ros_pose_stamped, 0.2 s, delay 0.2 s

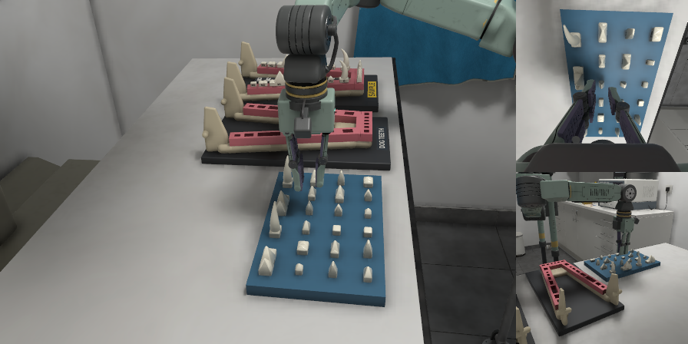R 650 251 95, -1 -1 -100, -100 2 1, 21. Camera 599 960 538, 16 -84 -52, -99 -15 -7
pose: {position: {x: 0.6496, y: 0.2514, z: 0.0950}, orientation: {x: 0.699, y: -0.715, z: -0.001, w: 0.006}}
gripper: {position: 0.0213}

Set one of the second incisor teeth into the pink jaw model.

pose: {position: {x: 0.6520, y: 0.2554, z: 0.0899}, orientation: {x: 0.691, y: -0.723, z: 0.001, w: 0.000}}
